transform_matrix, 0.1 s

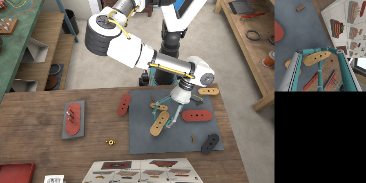R 570 -141 79, 49 -38 -79, 24 -81 54, 27, tips 0 -3 199, 4 4 200, -44 25 199. Base. Camera 800 -266 822, -49 1 -87, 8 100 -3
matrix: 0.841 0.238 0.485 0.570 0.449 -0.807 -0.384 -0.141 0.301 0.541 -0.786 0.079; gripper: 0.027; thumb: 0.000 -0.003 0.199; index: 0.004 0.004 0.200; middle: -0.044 0.025 0.199
base: 0.000 0.000 0.000

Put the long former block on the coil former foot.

matrix: 0.790 0.321 0.522 0.557 0.534 -0.778 -0.330 -0.192 0.301 0.540 -0.786 0.115; gripper: 0.026; thumb: 0.000 0.010 0.194; index: -0.014 -0.008 0.191; middle: -0.027 0.016 0.197
